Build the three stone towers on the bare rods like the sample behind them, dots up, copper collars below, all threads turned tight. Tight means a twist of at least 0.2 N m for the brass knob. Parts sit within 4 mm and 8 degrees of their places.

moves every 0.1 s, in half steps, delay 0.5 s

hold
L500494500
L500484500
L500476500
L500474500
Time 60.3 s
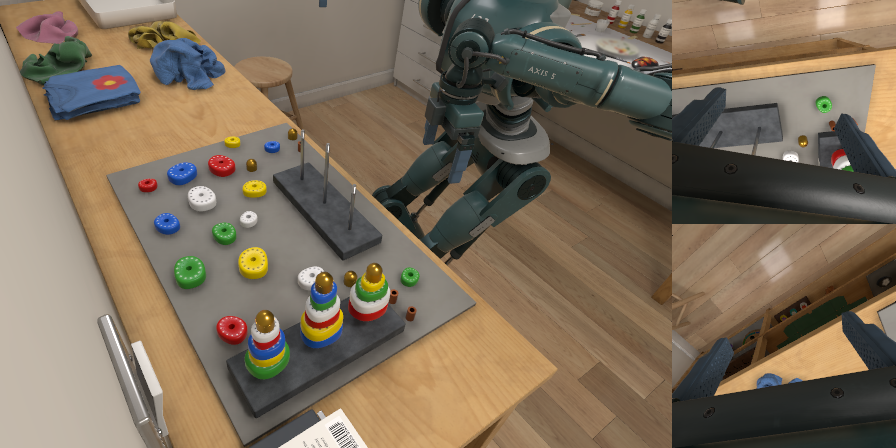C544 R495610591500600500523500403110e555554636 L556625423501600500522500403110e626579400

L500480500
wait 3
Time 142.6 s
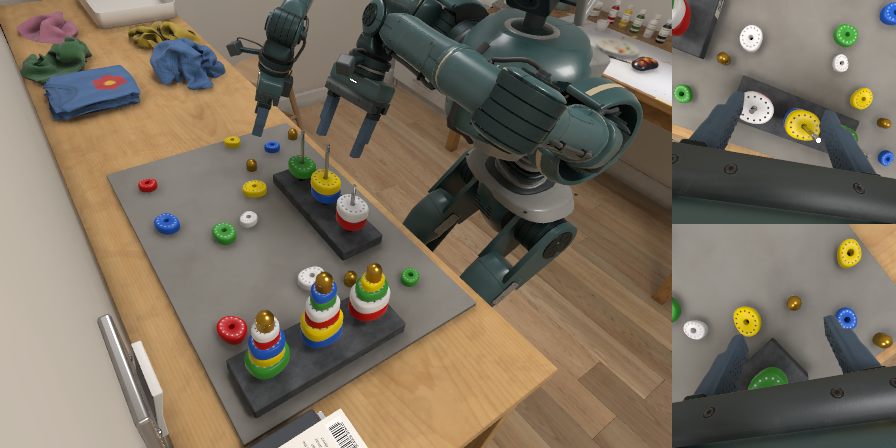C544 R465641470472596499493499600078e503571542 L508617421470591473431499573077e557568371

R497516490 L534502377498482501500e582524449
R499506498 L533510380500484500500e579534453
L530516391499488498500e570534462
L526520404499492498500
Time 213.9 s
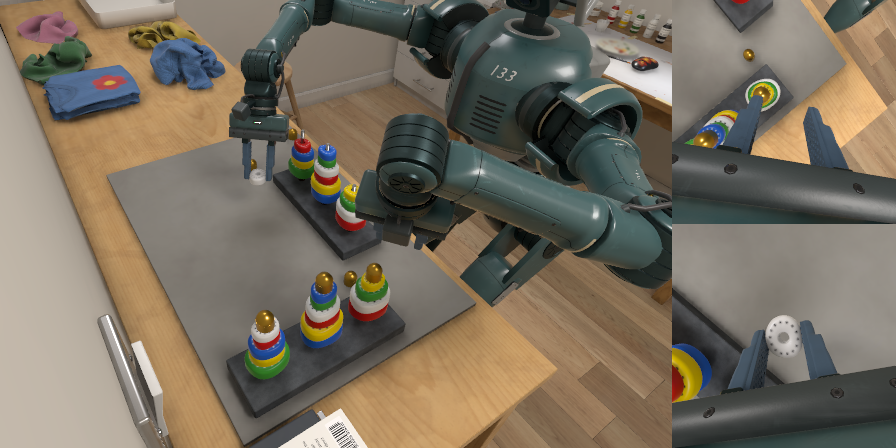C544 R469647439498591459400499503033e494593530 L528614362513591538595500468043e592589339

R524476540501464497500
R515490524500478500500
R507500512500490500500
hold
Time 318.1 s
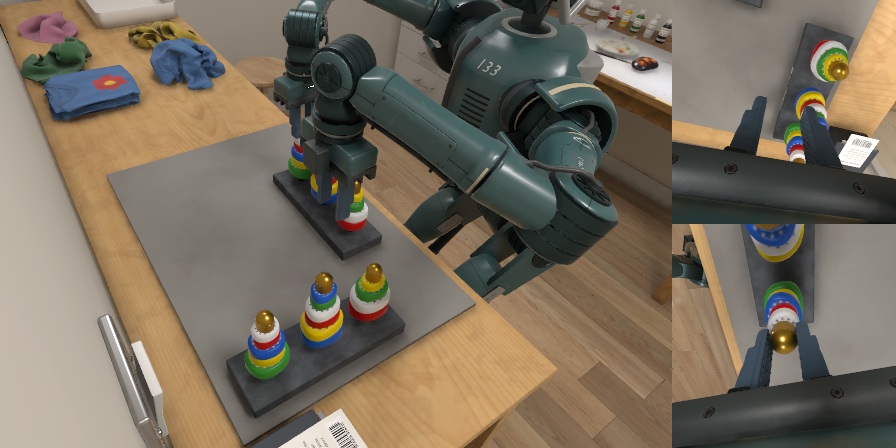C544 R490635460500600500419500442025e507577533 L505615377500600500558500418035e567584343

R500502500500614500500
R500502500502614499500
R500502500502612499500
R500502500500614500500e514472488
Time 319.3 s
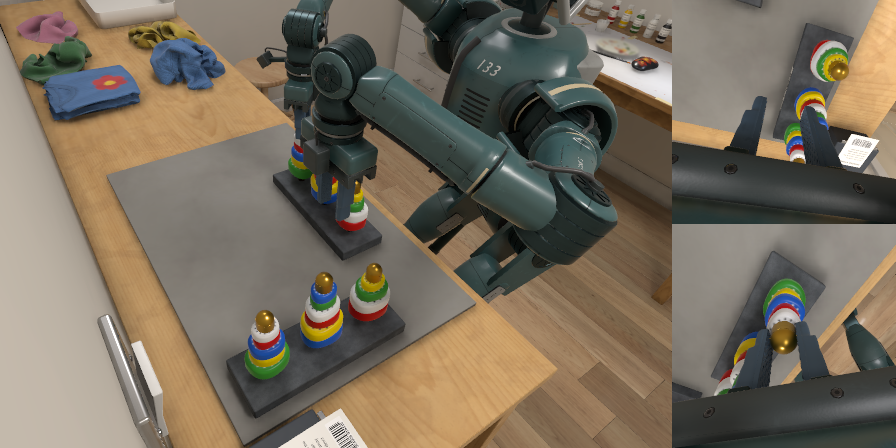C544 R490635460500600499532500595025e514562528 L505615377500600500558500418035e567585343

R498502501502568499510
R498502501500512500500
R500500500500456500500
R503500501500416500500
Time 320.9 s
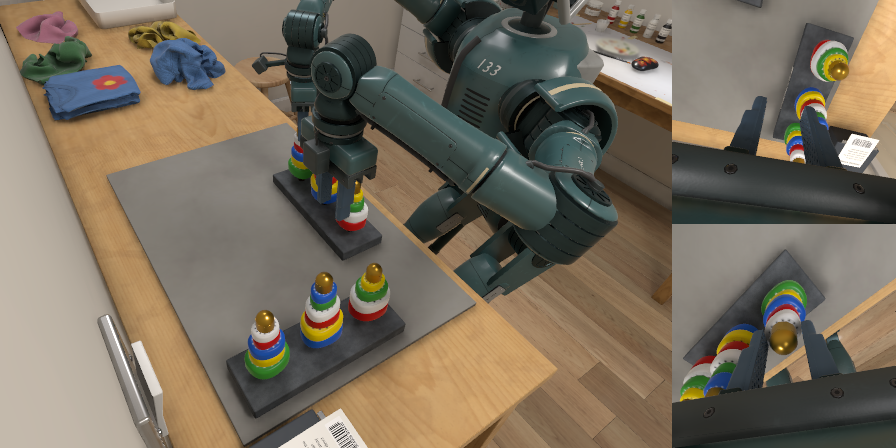C544 R490636460500600500483500599035e513565529 L505615377500600500558500418035e567584343

R500500500500384500500
R500500500500382500500
R500500500500384500500e495516503
R500500500497384499500
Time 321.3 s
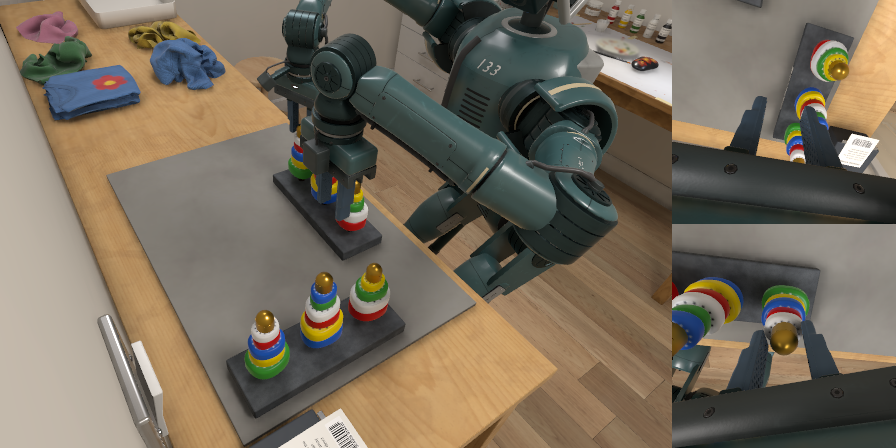C544 R490636460500600500415500552035e510570531 L505615377500600500558500418035e567584343

R500500500498386501500
R500500500500384500500
R502500499500384500500
R502502499500384500500e496512502
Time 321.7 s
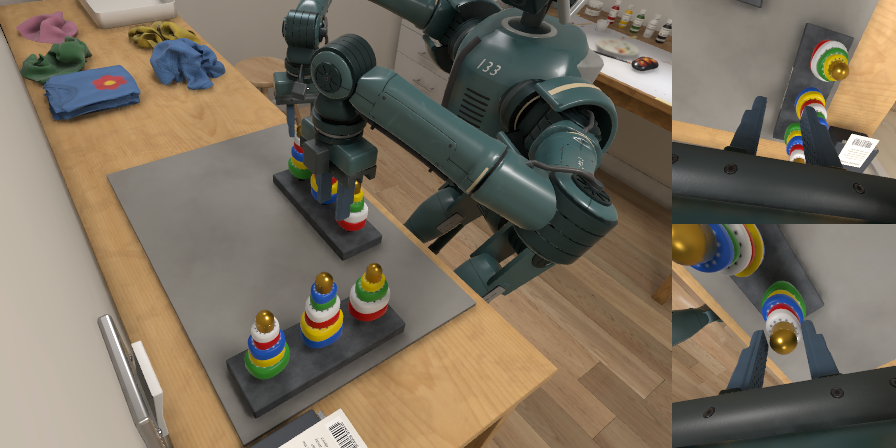C544 R490636460500600500405500469035e508575532 L505615377500600500558500418035e567584343

R500502500500388500500
R500500500500402500500
R500500500500424500500
R500500500500458500500
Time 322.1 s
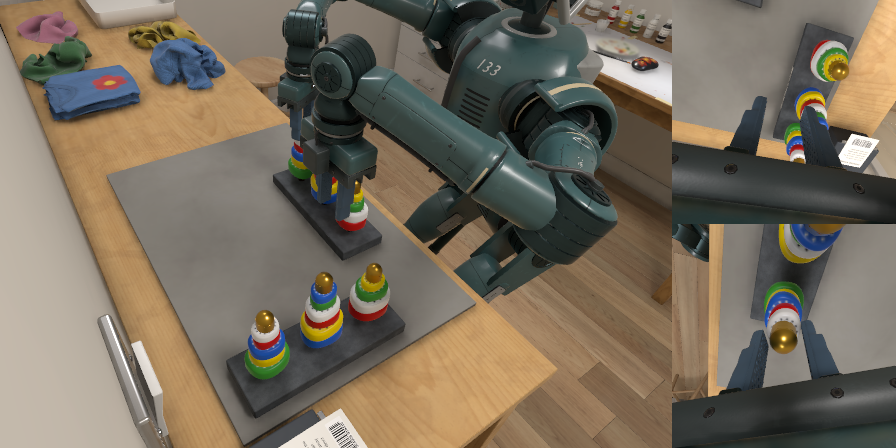C544 R490636460500600500460500408035e507579533 L505615377500600500558500418035e567585343

R500500500500486500500
hold
R500500500
R500500500500504500465
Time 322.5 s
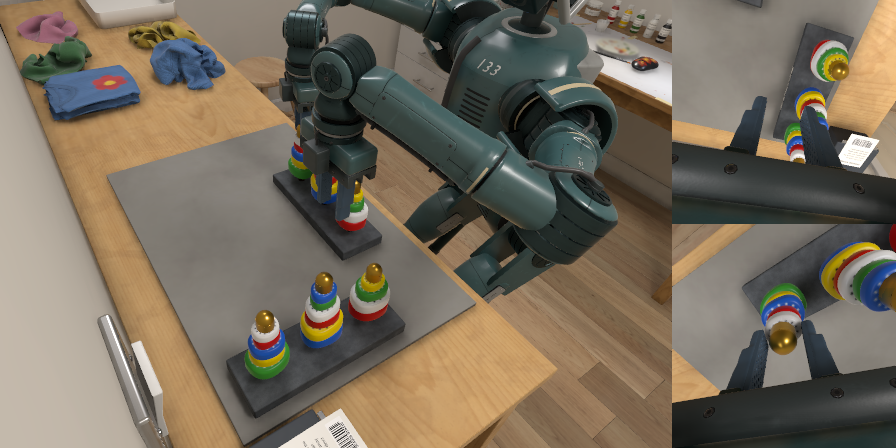C544 R490636460500600500535500406035e506583533 L505615377500600500558500418035e567584343

R500500500500528500500
R500500500500558500500
R500500500500586500500e504484500
R500500500500606500500
R500500500500614500500
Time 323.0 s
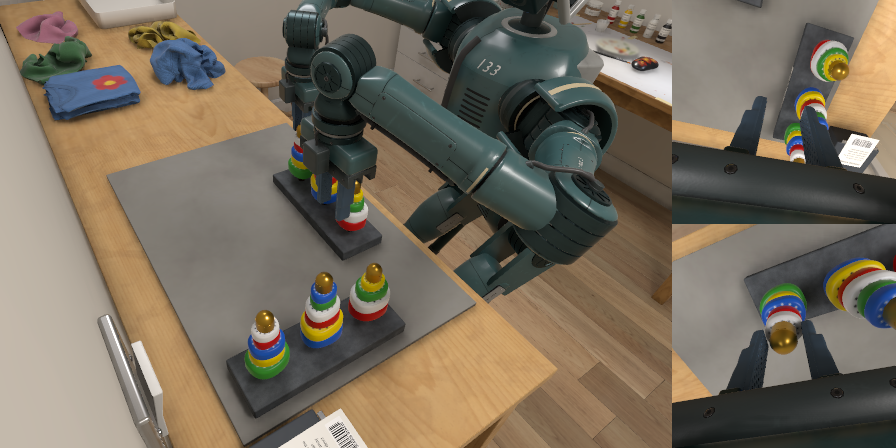C544 R490636460500600500546500411035e506583533 L505615377500600500558500418035e567584343

R502500499500614500500
R502500499500614500500e507478496
R500500500500616500500
R500500500500616500500
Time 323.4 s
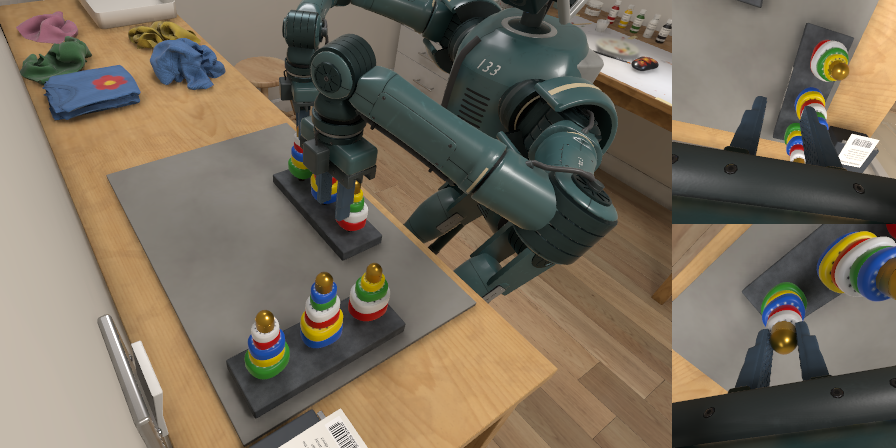C544 R490636460500600500509500400025e506582533 L505615377500600500558500418035e567584343

R500500500502616499500
R499500498502616499500e508476494
R499500498500616500500
R500500500500616500500
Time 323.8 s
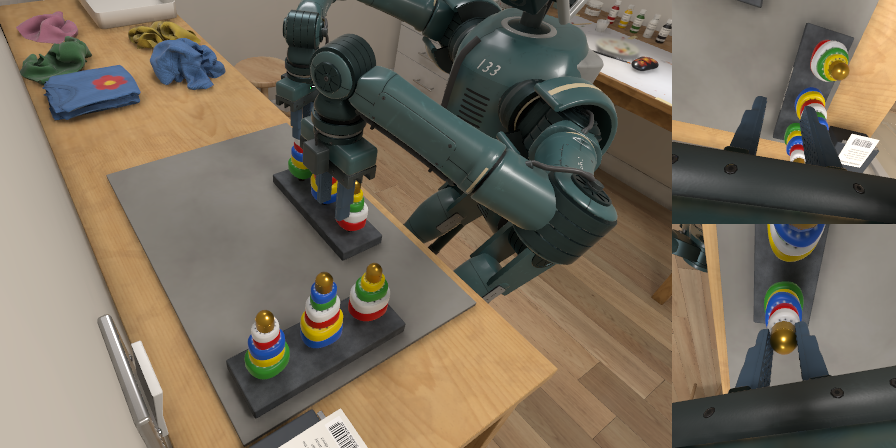C544 R490636460500600500432500427024e507578533 L505615377500600500558500418035e567585343

R500500500500616500500e511474494
R500500500500616500500
R500500500502618499500
R500502500502618499500
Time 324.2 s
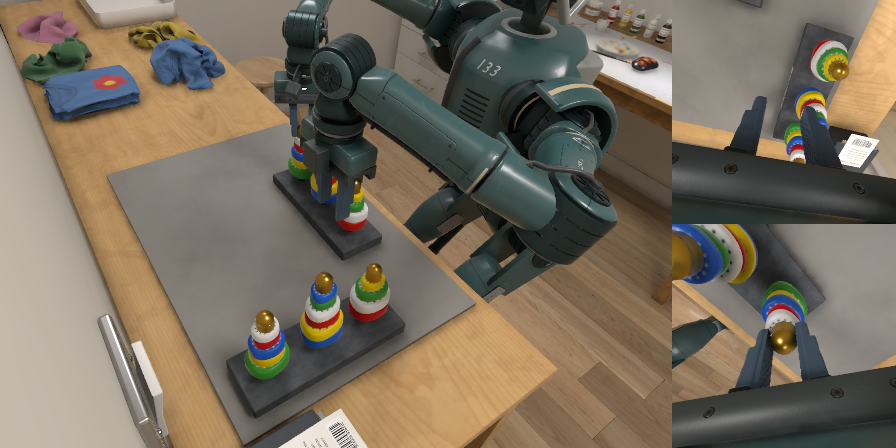C544 R490636460500600500400500504024e509574532 L505615377500600500558500418035e567584343

R500502500500614500500e514472488
R500500500500458500500
R500498500500410500500
hold
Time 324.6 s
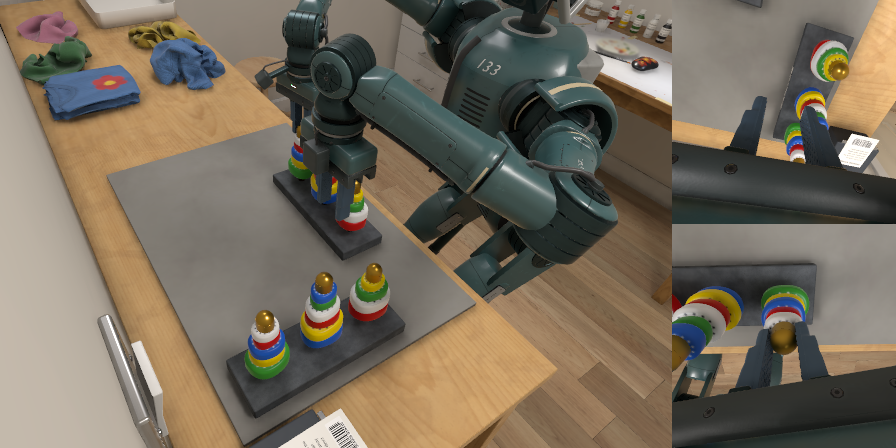C544 R490636460500600500437500577024e511569531 L505615377500600500558500418035e567584343

hold
hold
R500500500500500500511
hold
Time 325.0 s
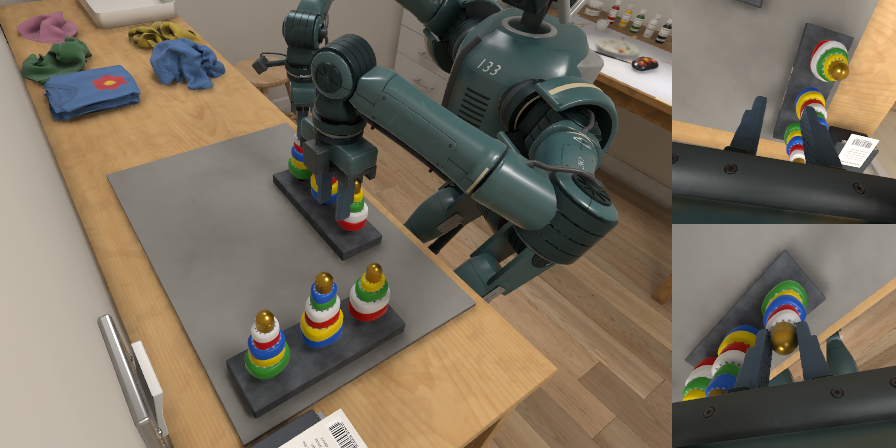C544 R490636460500600500482500598026e512565529 L505615377500600500558500418035e567584343

hold
hold
R500488500
R500470500
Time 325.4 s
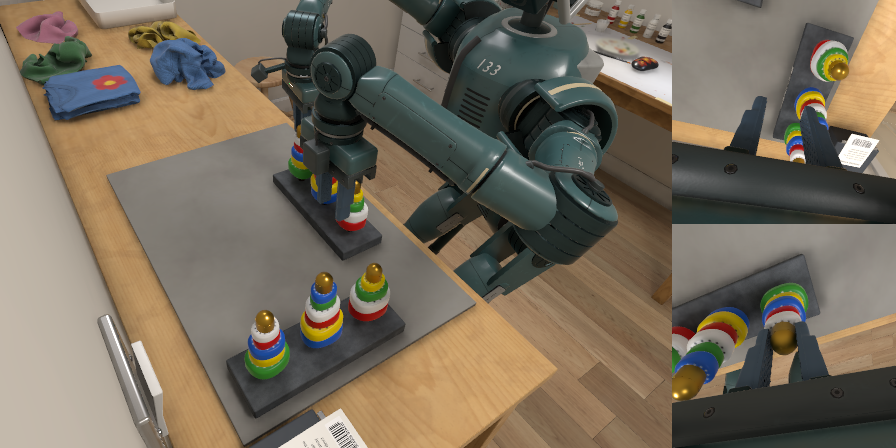C544 R490636460500600500457500590024e511567530 L505615377500600500558500418035e567584343

R498444508500492500500
R495418521500480500500
R492412540500462500500
R489430560500442500500
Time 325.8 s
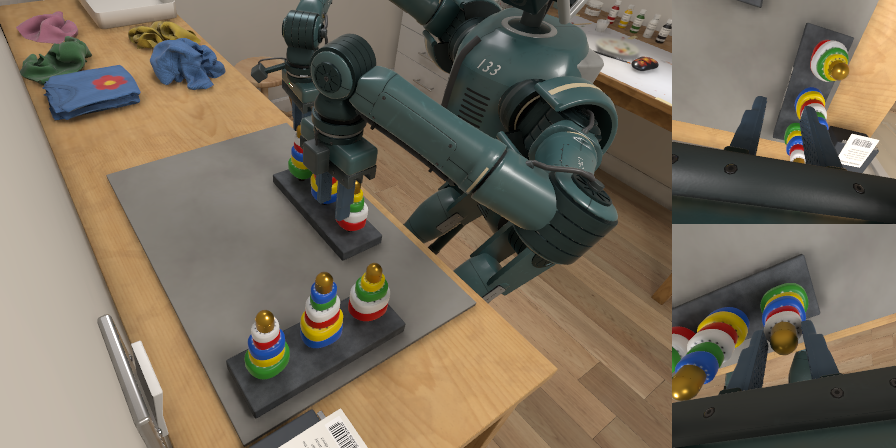C544 R490636460500600500457500590035e511567530 L505615377500600500558500418035e567584343

R485452574500430500540
R484468581500426500540
R486480585500424500540
R485488585500424500540e515518567
